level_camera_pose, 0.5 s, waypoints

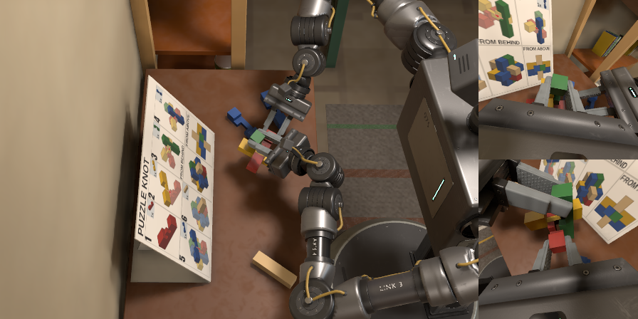R 94 1524 939, -44 66 -61, -88 -19 44, 27. L 60 1473 898, -73 31 61, 62 -9 78, 27. Base. Camera 2440, 1 87 50, 100 -1 0
R524881485456566439412481544027 L515868474427531561562491578027 B500500500

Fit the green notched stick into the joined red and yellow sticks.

R523881484455566439412481544000 L516869473419532548547487587000
